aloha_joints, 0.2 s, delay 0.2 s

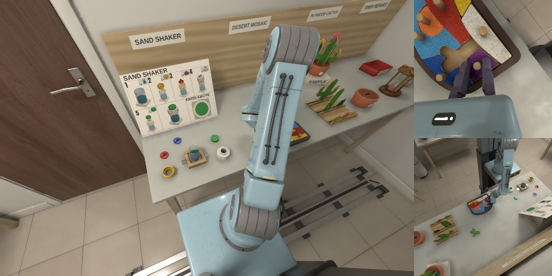R joints 34 37 5 129 -94 55 -34, 334 -314 35, -33 -60 -73, -88 47 1, 25. Torso joints 469. Base. Camera 9 157 649, 57 -22 -79, -37 -93 0
[0.598, 0.654, 0.084, 2.249, -1.635, 0.965, -0.600, 0.34, 0.469, 0.000, 0.000, 0.000]

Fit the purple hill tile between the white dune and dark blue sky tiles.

[0.606, 0.599, 0.092, 2.229, -1.571, 0.973, -0.711, 0.34, 0.469, 0.000, 0.000, 0.000]
